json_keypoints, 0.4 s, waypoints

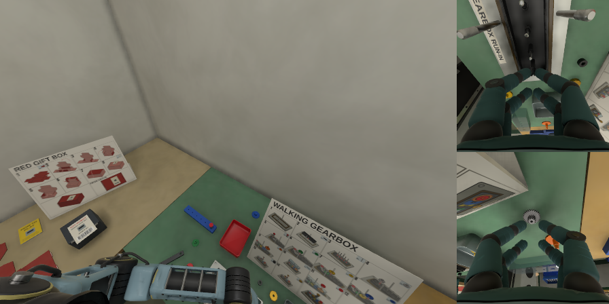R 129 -368 34, -23 22 -95, -70 -72 0, 17, tips 19 -17 131, 19 17 131, -19 17 131, -19 -17 131. L 179 -36 61, -11 -19 -98, 85 -53 1, 5, tips 19 11 131, 19 -10 131, -19 -8 131, -19 8 131. Base. Camera 134 14 779, 74 15 -65, 20 -98 0
{"right": {"points": [155.9, -394.8, 147.9, 141.6, -354.8, 34.2, 115.6, -381.5, 34.2], "thumb": [18.5, -16.9, 130.9], "index": [18.6, 16.6, 131.3], "middle": [-18.6, 17.0, 131.1], "ring": [-18.6, -17.1, 131.2]}, "left": {"points": [191.8, -13.2, 178.1, 189.2, -42.7, 61.1, 168.0, -29.6, 61.0], "thumb": [18.6, 10.8, 131.0], "index": [18.6, -10.3, 131.3], "middle": [-18.6, -8.5, 131.2], "ring": [-18.6, 8.3, 131.1]}, "base": [0.0, 0.0, 0.000]}

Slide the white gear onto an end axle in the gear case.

{"right": {"points": [156.1, -392.7, 135.5, 142.4, -353.2, 21.4, 116.6, -379.9, 21.3], "thumb": [18.5, -17.4, 131.4], "index": [18.6, 16.7, 131.2], "middle": [-18.6, 17.4, 131.2], "ring": [-18.6, -16.6, 131.2]}, "left": {"points": [196.4, -1.8, 217.3, 200.6, -35.7, 100.4, 165.6, -14.0, 100.2], "thumb": [18.6, 20.3, 131.1], "index": [18.6, -20.4, 131.4], "middle": [-18.6, -19.9, 131.2], "ring": [-18.6, 19.8, 131.1]}, "base": [0.2, 0.0, 0.000]}
